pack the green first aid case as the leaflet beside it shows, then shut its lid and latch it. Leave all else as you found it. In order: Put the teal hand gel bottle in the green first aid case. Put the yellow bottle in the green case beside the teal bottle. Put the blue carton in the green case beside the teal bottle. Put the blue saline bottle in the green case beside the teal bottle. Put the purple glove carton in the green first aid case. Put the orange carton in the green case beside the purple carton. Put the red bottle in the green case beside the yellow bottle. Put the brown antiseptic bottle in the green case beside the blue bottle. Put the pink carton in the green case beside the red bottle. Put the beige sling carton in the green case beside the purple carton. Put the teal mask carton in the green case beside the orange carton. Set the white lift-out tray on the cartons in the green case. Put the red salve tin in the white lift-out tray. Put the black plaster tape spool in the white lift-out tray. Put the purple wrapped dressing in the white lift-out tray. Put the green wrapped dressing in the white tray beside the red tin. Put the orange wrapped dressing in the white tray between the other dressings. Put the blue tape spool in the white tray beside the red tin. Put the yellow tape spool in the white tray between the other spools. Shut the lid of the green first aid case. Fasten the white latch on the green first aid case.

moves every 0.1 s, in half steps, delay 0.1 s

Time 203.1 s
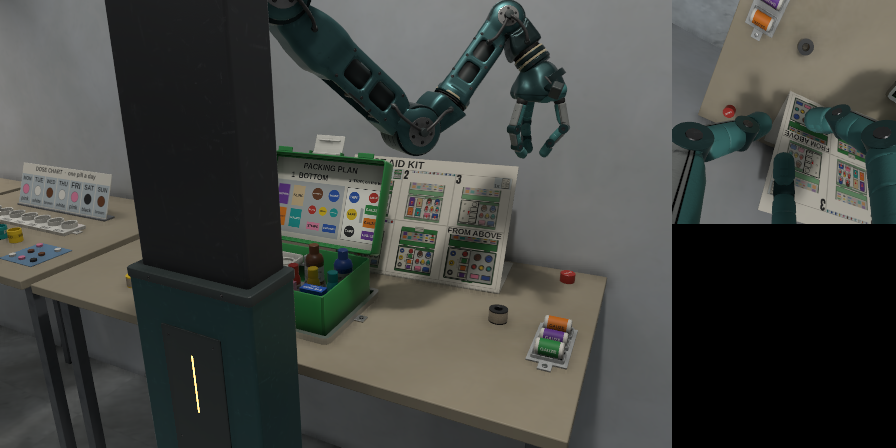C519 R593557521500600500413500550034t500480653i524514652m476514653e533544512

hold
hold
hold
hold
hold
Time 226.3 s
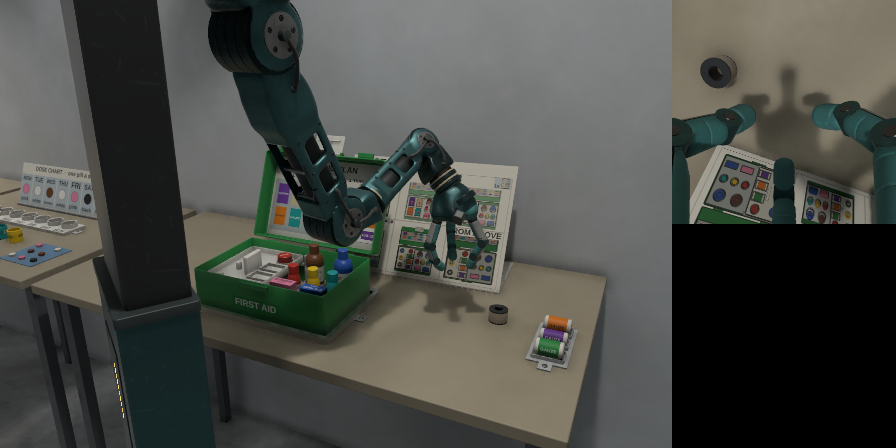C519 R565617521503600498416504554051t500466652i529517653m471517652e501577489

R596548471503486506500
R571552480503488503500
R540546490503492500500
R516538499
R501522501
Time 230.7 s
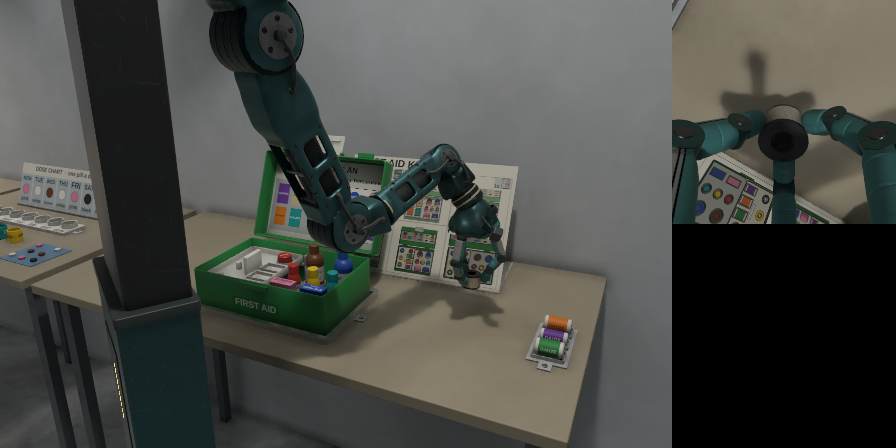C519 R561619521500600500402500518032t500475652i521512652m479512652e494582482

R376460534501432501500
R374462533500432503500
R375464530500432503500
R372468527501436504500
R372470527503444503500
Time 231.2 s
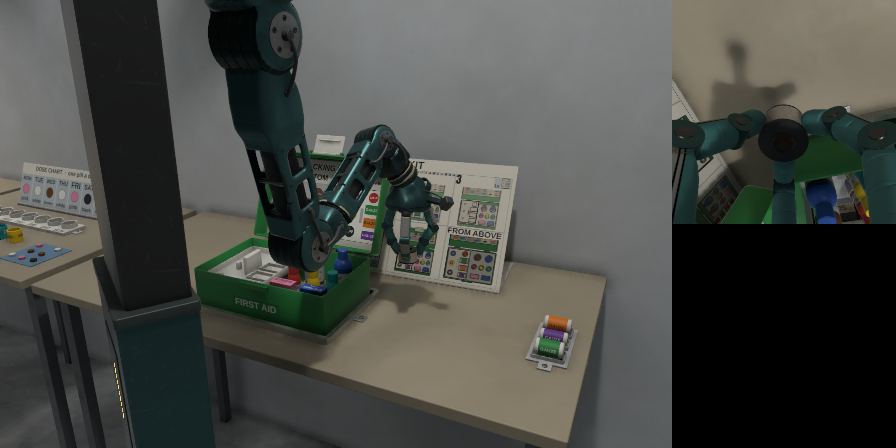C519 R528609529500600500408500460032t500475652i521512652m479512652e480586474

R369474527501454504500
R369478524500462503500
R368484523500470503500
R366490521500474503500
R366494521501476504500
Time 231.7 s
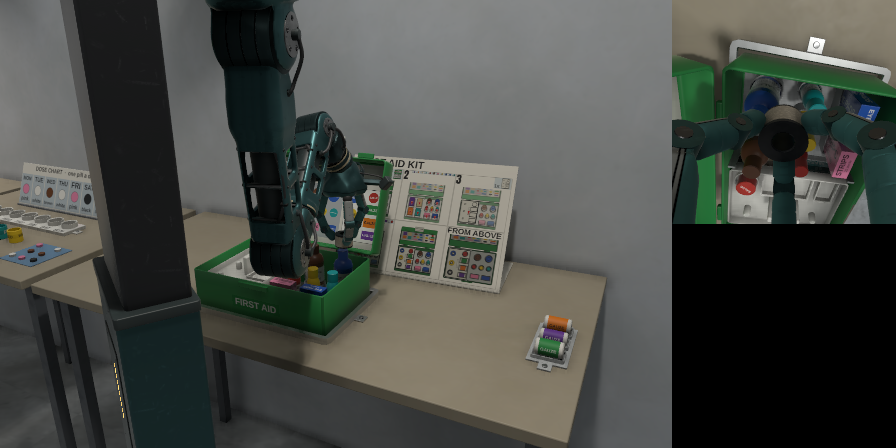C519 R495603535499600501428500430032t500475652i521512652m479512652e473587472

R365498520501474504500
R365504520501472504500
R365508517501468504500
R364512515501462504500
R367516513501460504500
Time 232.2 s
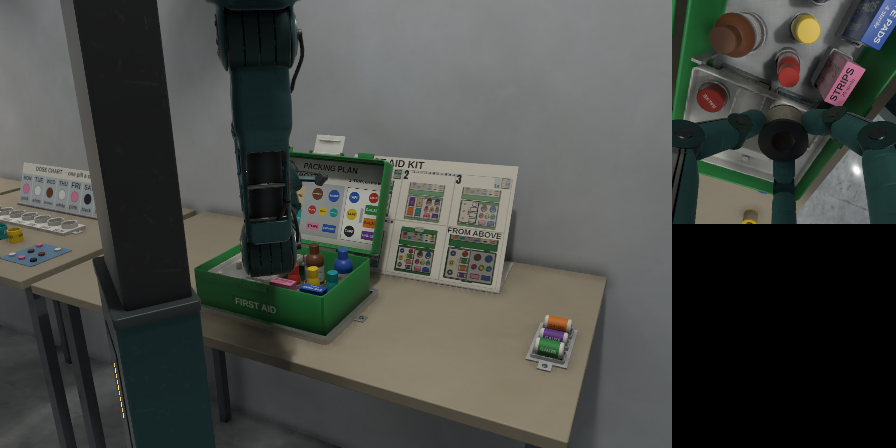C519 R460603540497600501449500414032t500475652i521512652m479512652e468586474

R377524512501460504500
R392534511501464504500
R425542508501474504500
R456548503500486503500
R482548501500494503500
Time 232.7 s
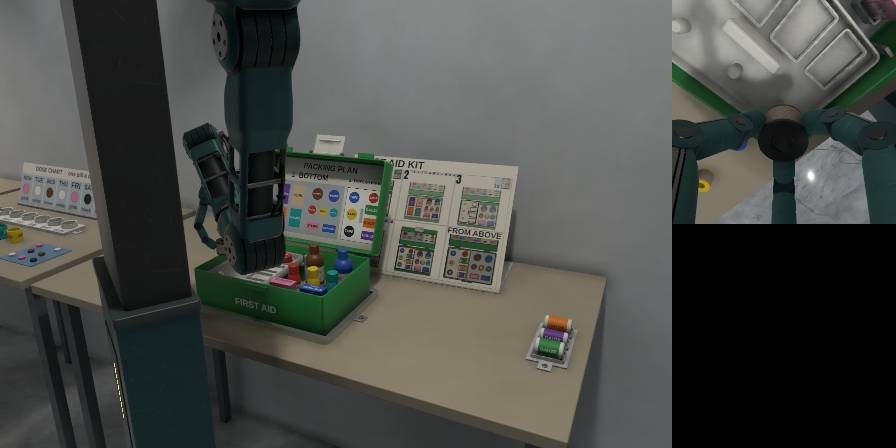C519 R435611542495600501476499403032t500475652i521512652m479512652e464586475

R494540503
R499522501501500501500
R500508500
hold
hold
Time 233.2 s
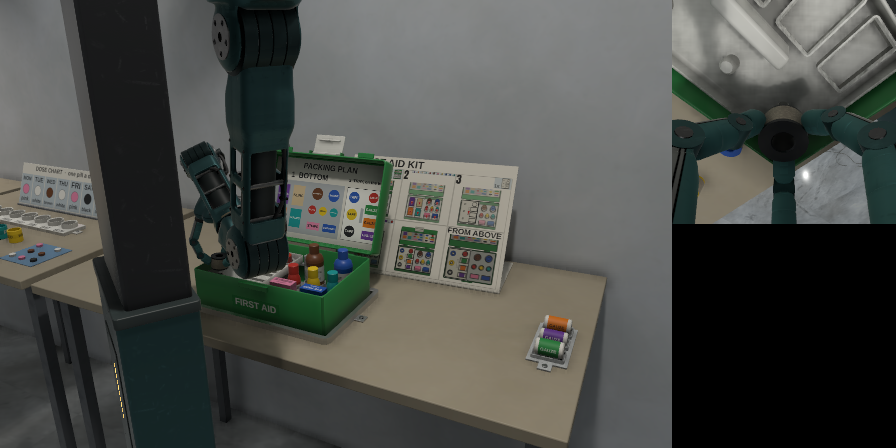C519 R433618542494600501478499403032t500475652i521512652m479512652e465586473

R499504501500500497500
R498510504500500494500
R497518503500500494500
R499522501
R500522500
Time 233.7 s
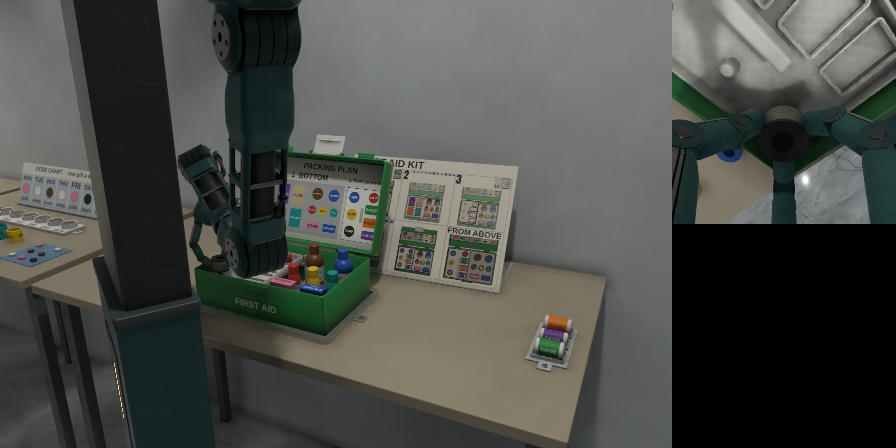C519 R433621542498600501478500403032t500475652i521512652m479512652e465586473

R501520499
R500516500
R500512500
hold
R499504501
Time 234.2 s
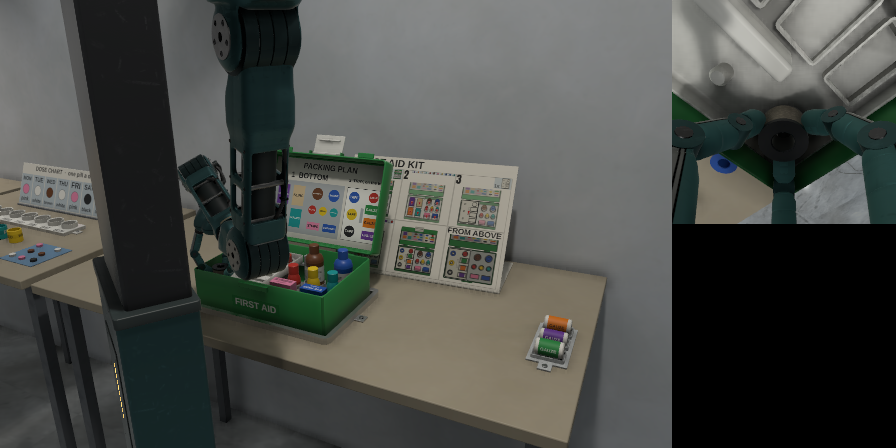C519 R433625542497600501478500403032t500475652i521512652m479512652e465586472

R499502501
hold
Rt500506498i492495497m507496497
Rt500502499i497498499m502499499
Rt500499500i501500500m499500500
Rt500499500i501501500m499501500
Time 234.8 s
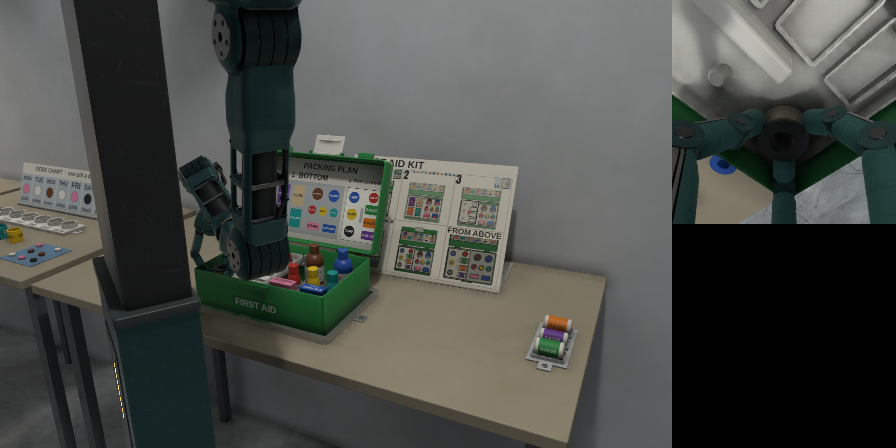C519 R433625542497600501478500403033t500475652i521512652m479512652e465586472

Rt500498500i502501500m498501500
Rt500498500i502501500m497502500
Rt500497500m496502500
Rt500499500
Rm495503501
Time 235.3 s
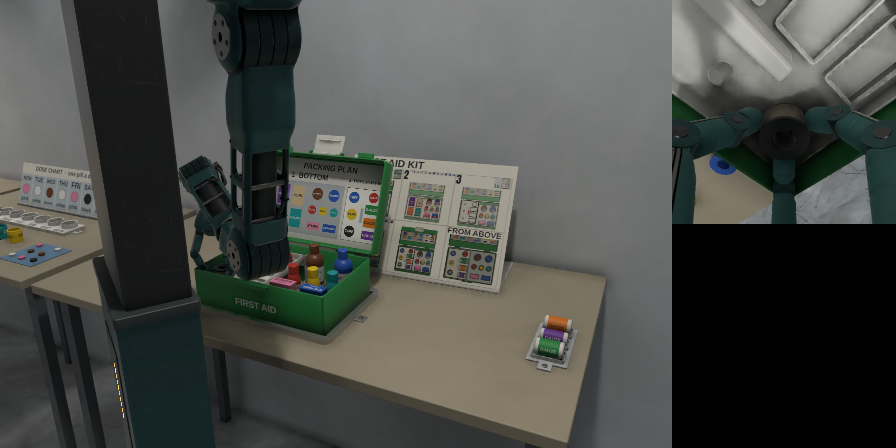C519 R433625542497600501478500403038t500471652i524514653m479512651e465586472

Rm494503501
hold
Rm493504502
hold
hold
R497496500
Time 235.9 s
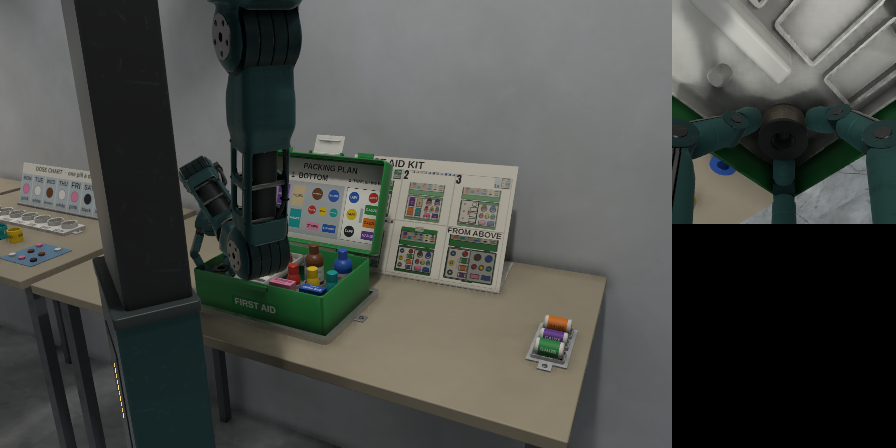C519 R433625542497600501478500403039t500471652i524514653m476514652e466586472

R497482500t500495500i506503500m488507501
R497462500t500488500i511506500m482510500
R501446501t500483500i515509500m479512499
R513440502497504500500t500484500i514508499m488507499
R541446500496510501500i509505500m496502500
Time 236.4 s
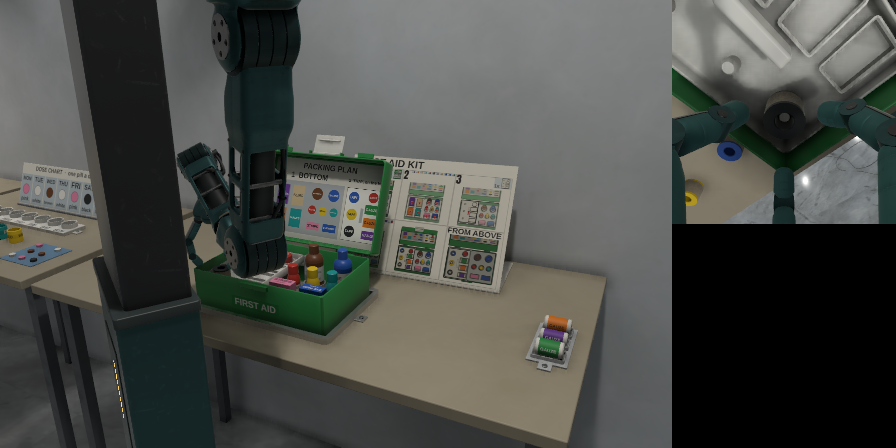C519 R434615542497600501477500403076t500456652i538522653m456525652e464586475

R572456498494518500500i505503500
R602466498496526498500m502499500
R622474498494534497500
R629482497494538497500
R632486497493542496500
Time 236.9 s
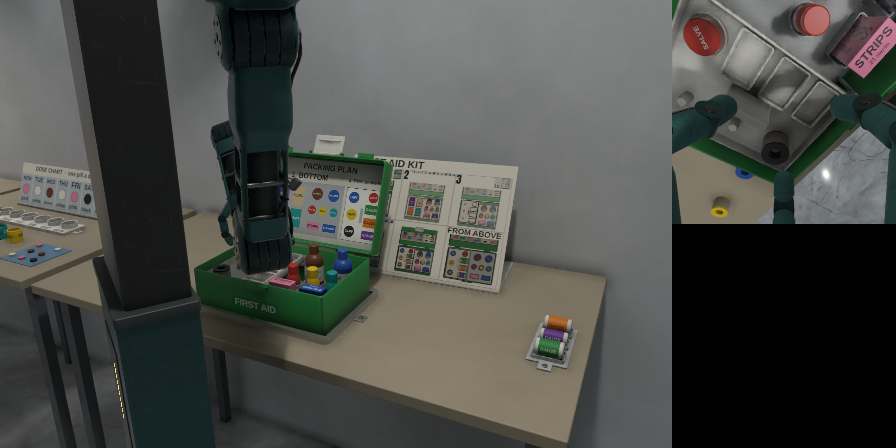C519 R460607542497600497454496411082t500451652i542524653m457525652e468586476

R632492497495546494500
R633496499493548493500
R633502496490546493500
R633504496488542493500
R633508493482532495500
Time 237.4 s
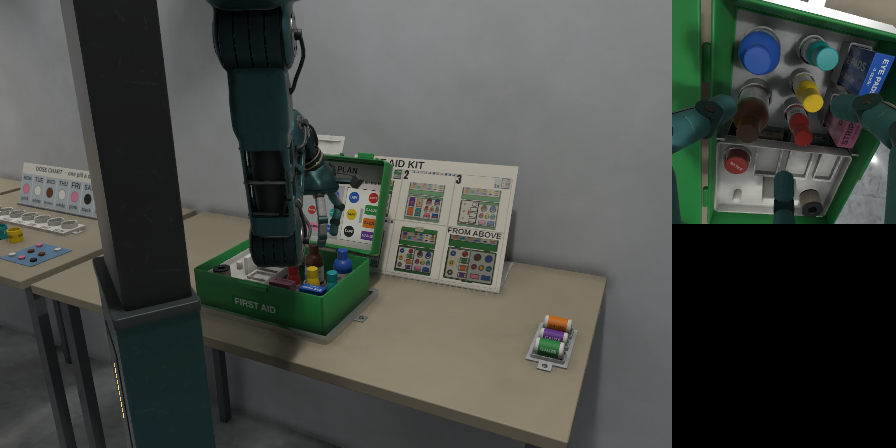C519 R494606541498599490423493437082t500451652i542524653m457525652e475585482

R633508487477520502500
R632510477480506511500
R631510470487500515500
R627512460495504513500
R626512453500516506500
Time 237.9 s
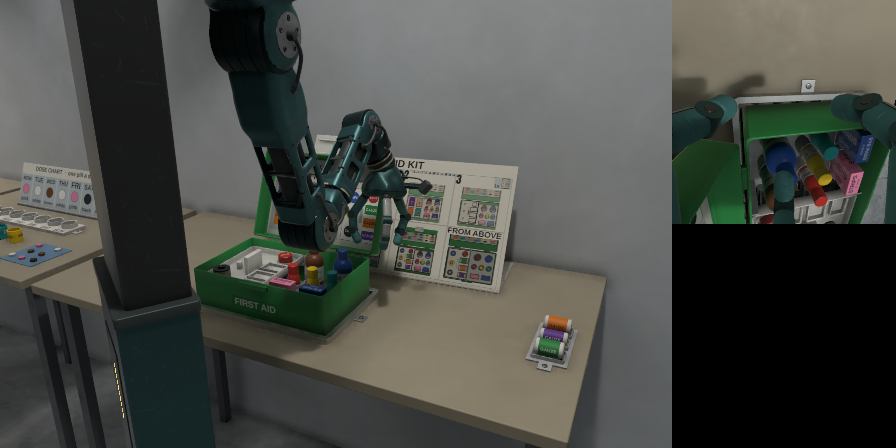C519 R527608534488596477419477446082t500451652i542524653m457525652e489581489

R621516447500534497500
R618516444499550490500
R615518439495558486500
R612516436492558483500
R611516431491550484500
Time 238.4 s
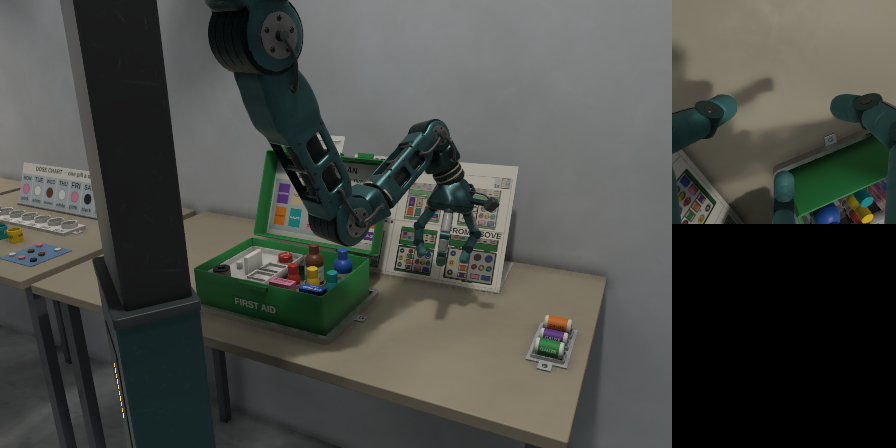C519 R558612519485597480403482485082t500451652i542524653m457525652e503577488

R608514428491538487500
R608514426492524491500
R606514426492512494500
R604518424493500498500
R599524427493492501500
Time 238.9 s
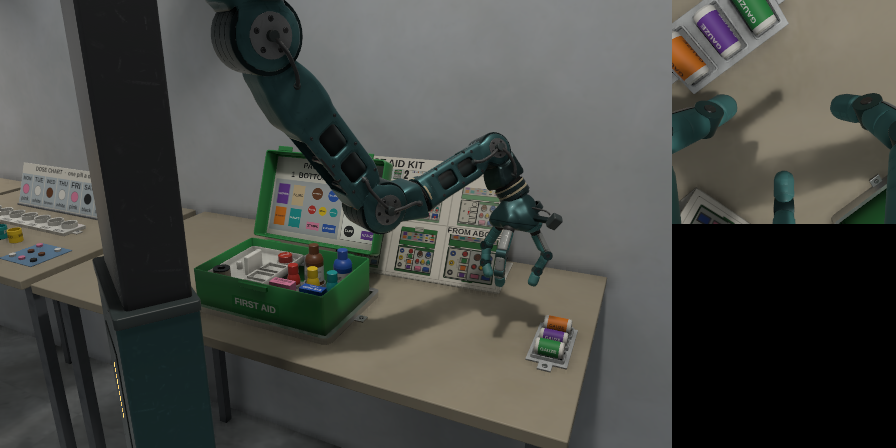C519 R585617499485596476401486505082t500451652i542524653m457525652e518570485

R581534437496488501500
R559542455497488500500
R533544477
R511538495499496499500
R501524501
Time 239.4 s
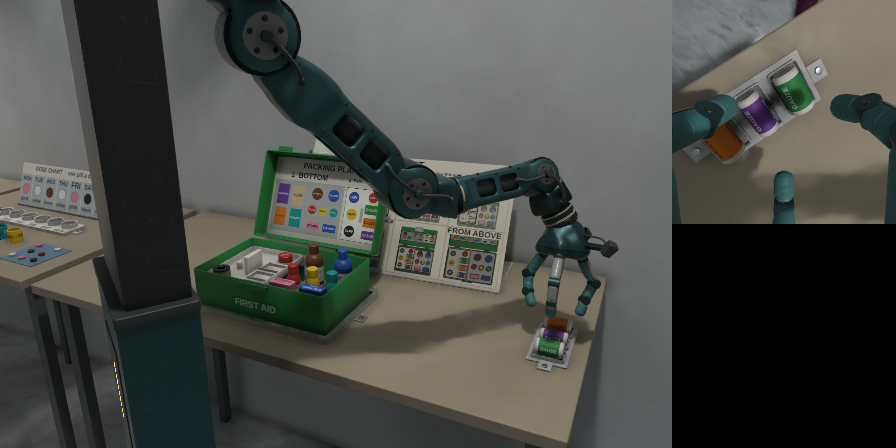C519 R599626489485595472401484498082t500451652i542524653m457525652e528563482

hold
hold
hold
Rt500506500i504503500m504498500
hold
Rt500506500
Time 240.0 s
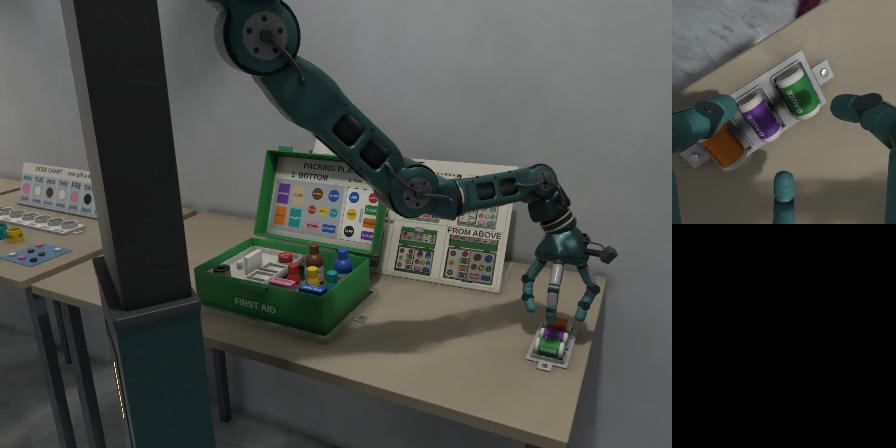C519 R599627489486595472401485498080t500453652i544525653m459524652e528564482

hold
hold
hold
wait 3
R500516494501502501500
R502534490501504501500
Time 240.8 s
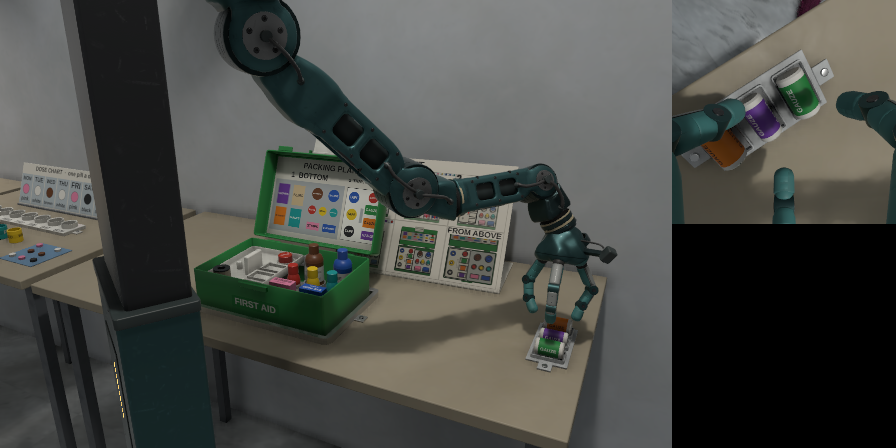C519 R599628489486595472401485498078t500457652i546527653m461523652e528563482

R502542490
R502536496
R500528500501500499500
R500520500
R500512500
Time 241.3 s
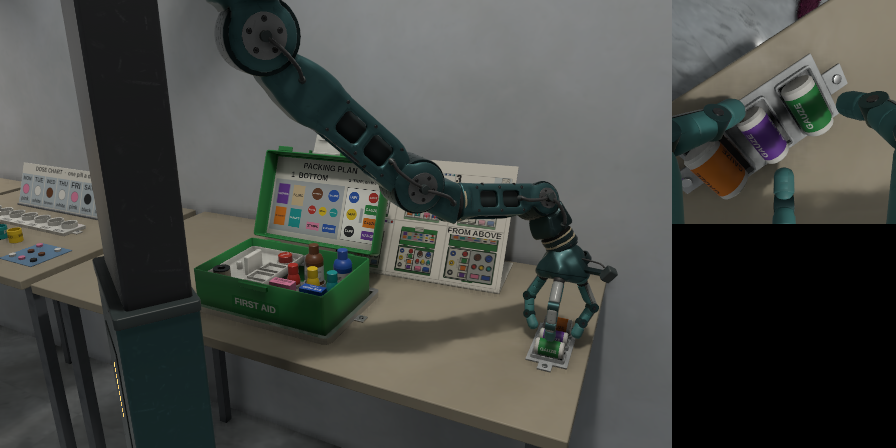C519 R599637487485595473401484500078t500458652i546527653m461523652e530561482

R500504500
hold
hold
Rt500506500m504498500
Rm503498501
hold
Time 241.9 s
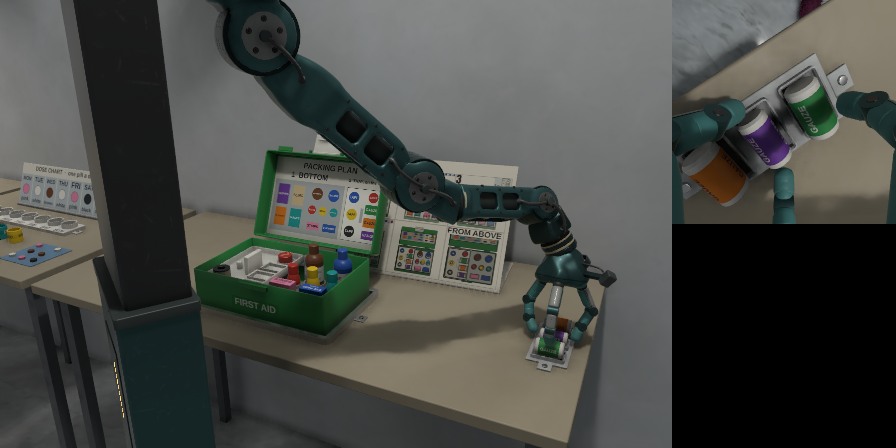C519 R599638487485595473401484499075t500460652i546527653m462522652e530561482

Rm503498501
Rm504498500
Rm504498500
Rm504498500
Rm504498500
